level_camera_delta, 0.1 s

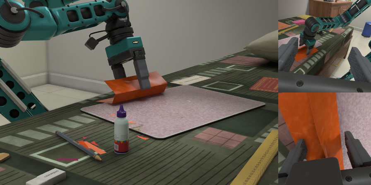R -10 269 1097, 26 92 -28, 63 -38 -68, 73. L -105 20 1462, -6 7 -100, -99 9 7, 94. Camera 299, 0 25 97, 100 -1 0

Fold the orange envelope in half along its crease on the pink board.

R503500496511500511508 L500500500
